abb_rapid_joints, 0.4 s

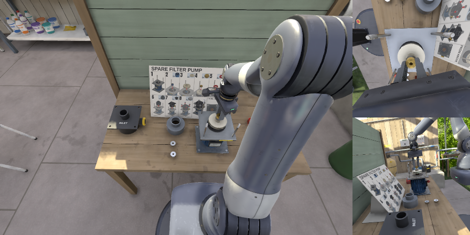R joints 3 28 99 0 54 -110, 451 -23 226, -1 0 -100, 96 29 -1, 23. Torso joints 503. Base. Camera 14 156 799, 59 2 -81, 4 -100 0
MoveAbsJ [3.4,27.6,99.3,0.0,53.7,-110.0], vmax, fine, tool0;
g_MoveTo 23.2;
Set_torso [503.4];
Set_base [0.0,0.0,0.0];

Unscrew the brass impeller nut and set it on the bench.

MoveAbsJ [3.3,27.3,98.9,0.4,54.2,-158.5], vmax, fine, tool0;
g_MoveTo 0.1;
Set_base [-0.1,0.1,0.0];
